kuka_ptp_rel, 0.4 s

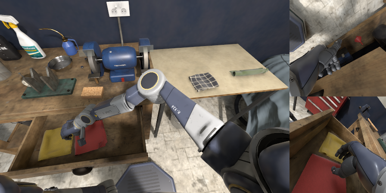R joints -30 79 -119 52 -57 16 151, 350 329 783, 1 16 -99, -2 99 16, 34, tips 15 22 124, 21 71 125, 4 72 125, -13 72 121, -27 73 109. L joints 79 -12 36 86 57 -98 67, 157 435 714, 100 9 1, -1 0 100, 0, tips 64 -96 80, 20 -33 103, 5 -36 101, -8 -31 95, -22 -29 72. Torso joints 547. Base. Head -8 53. Camera 105 -8 1400, 59 -8 -80, -14 -99 0

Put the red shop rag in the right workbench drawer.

R: PTP_REL {A1 6.81, A2 3.07, A3 -1.06, A4 11.20, A5 -0.94, A6 -2.20, A7 -1.18}
